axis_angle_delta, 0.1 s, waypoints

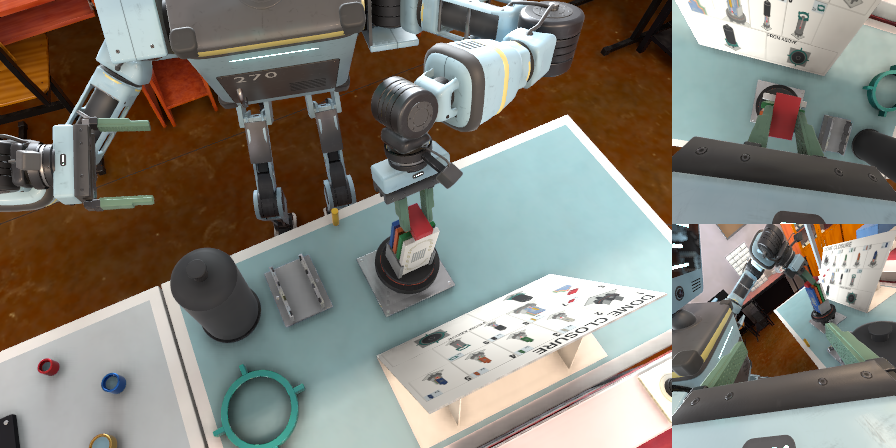R 422 -222 348, -2 97 -23, 95 -5 -31, 110. L 542 192 243, 35 9 -93, 26 -97 0, 31. Base. Camera 901 32 951, -47 3 -88, 16 99 -5

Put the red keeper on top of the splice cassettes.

right position: 0.0 0.0 0.0
left gripper: 6.5
